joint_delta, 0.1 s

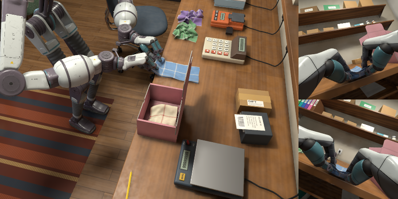R joints 29 44 -53 118 -57 -34 101, 583 -47 781, 62 38 -68, 69 14 71, 0, tips 21 47 154, 25 64 155, 9 56 79. L joints 29 38 -60 118 -64 -54 108, 569 31 781, 72 -29 -63, -68 -13 -72, 0, tips 22 -51 154, 27 -69 156, 9 -55 84. Torso joints 477. Base. Camera 1004 -1024 1743, -28 60 -75, 91 42 0

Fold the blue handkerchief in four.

Rt502520493i503482493m500500500 L500500500500500500500501t501481493i501519493m500500496 B500500500
